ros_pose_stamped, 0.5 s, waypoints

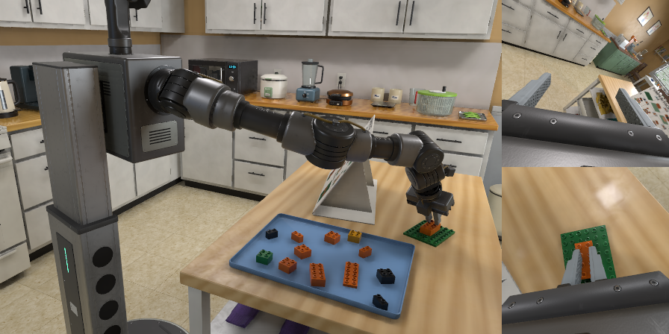R 562 -765 49, 57 -5 -82, -9 -100 0, 14. L 484 394 319, 92 -27 -28, -15 -90 40, 110. Camera -552 -1044 537, 71 63 -32, 67 -74 2
right_pose: {position: {x: 0.5622, y: -0.7647, z: 0.0488}, orientation: {x: 0.952, y: -0.042, z: 0.302, w: 0.015}}
right_gripper: {position: 0.0139}
left_pose: {position: {x: 0.4837, y: 0.3939, z: 0.3186}, orientation: {x: 0.797, y: 0.056, z: 0.563, w: 0.212}}
left_gripper: {position: 0.1100}

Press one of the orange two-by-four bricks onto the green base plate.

right_pose: {position: {x: 0.5620, y: -0.7645, z: 0.0276}, orientation: {x: 0.956, y: -0.039, z: 0.290, w: 0.013}}
left_pose: {position: {x: 0.4808, y: 0.3974, z: 0.3174}, orientation: {x: 0.796, y: 0.056, z: 0.564, w: 0.213}}
